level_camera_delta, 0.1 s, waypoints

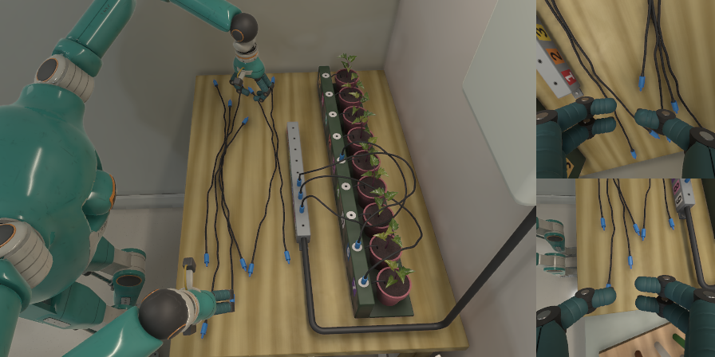R -126 855 366, 14 88 46, 99 -16 0, 19, tips 0 -18 130, 12 17 131, -12 18 131. L -51 891 1012, 6 100 3, -91 4 41, 18, tips 0 18 130, 12 -17 131, -12 -17 131. Base. Camera 1009, 0 78 62, 100 1 0

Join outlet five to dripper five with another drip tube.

R483542488474497507501t500500501i500500500m500500500 L490523515503512504501t500501500i500500500m500500500 B501500500
